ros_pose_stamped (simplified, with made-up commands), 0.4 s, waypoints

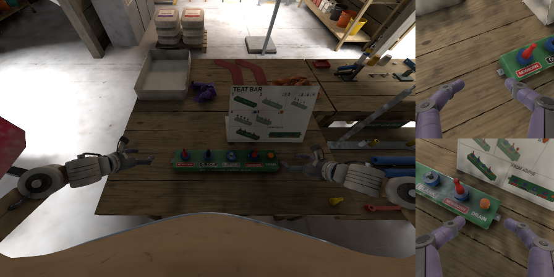R 346 -334 170, 59 27 -76, 43 -90 0, 59, tips 0 -38 146, 0 37 147. L 367 261 180, 60 -24 -77, -37 -93 0, 62, tips 0 39 146, 0 -39 147. Base. Head 0 57. Camera 82 0 738, 54 0 -84, 0 -100 0
right_pose: {position: {x: 0.3465, y: -0.3343, z: 0.1700}, orientation: {x: -0.916, y: -0.205, z: -0.337, w: 0.074}}
right_gripper: {position: 0.0588}
right_thumb: {thumb_x: 0.0000, thumb_y: -0.0382, thumb_z: 0.1464}
right_index: {index_x: 0.0000, index_y: 0.0372, index_z: 0.1466}
left_pose: {position: {x: 0.3665, y: 0.2608, z: 0.1804}, orientation: {x: 0.923, y: -0.178, z: 0.336, w: 0.064}}
left_gripper: {position: 0.0616}
left_thumb: {thumb_x: 0.0000, thumb_y: 0.0393, thumb_z: 0.1462}
left_index: {index_x: 0.0000, index_y: -0.0389, index_z: 0.1467}
base: {forward: 0.0000, left: 0.0000, turn_left: 0.000}
head: {pan: 0.001, tilt: 0.995}

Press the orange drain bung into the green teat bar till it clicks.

right_pose: {position: {x: 0.3457, y: -0.3353, z: 0.1715}, orientation: {x: -0.916, y: -0.205, z: -0.337, w: 0.076}}
right_gripper: {position: 0.0594}
right_thumb: {thumb_x: 0.0000, thumb_y: -0.0382, thumb_z: 0.1457}
right_index: {index_x: 0.0000, index_y: 0.0376, index_z: 0.1462}
left_pose: {position: {x: 0.3667, y: 0.2611, z: 0.1803}, orientation: {x: 0.923, y: -0.178, z: 0.336, w: 0.064}}
left_gripper: {position: 0.0621}
left_thumb: {thumb_x: 0.0000, thumb_y: 0.0392, thumb_z: 0.1462}
left_index: {index_x: 0.0000, index_y: -0.0398, index_z: 0.1466}
base: {forward: 0.0000, left: 0.0001, turn_left: 0.000}
head: {pan: 0.000, tilt: 0.994}
